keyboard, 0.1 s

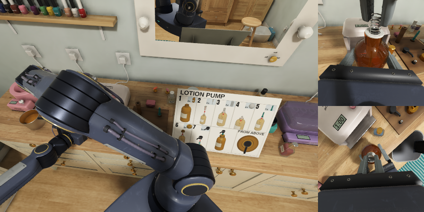R -339 549 389, 18 97 16, 67 0 -74, 17. L -336 646 397, 37 34 87, 92 0 -39, 78. Base. Head -42 53. Camera 749, 0 80 60, 100 0 0

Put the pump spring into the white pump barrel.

R> f2 x8 L> x6
